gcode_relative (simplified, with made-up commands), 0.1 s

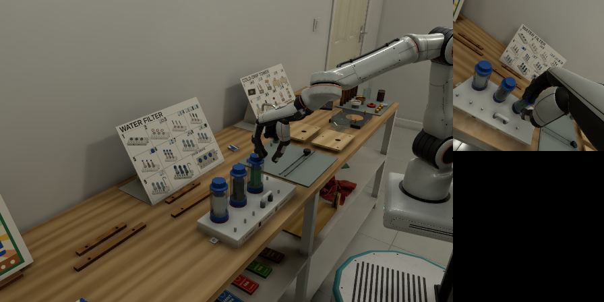R 570 309 987, 8 0 -100, 97 -23 7, 24, tips 21 44 176, 33 89 178, 9 89 178, -14 57 94, -31 55 84. Base. Camera 288 1327 1517, 35 -83 -44, -92 -39 0

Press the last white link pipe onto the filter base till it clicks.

G91 G1 X9.3 Y-24.8 Z0.4 A0.0 B0.0 C0.3 S23.7
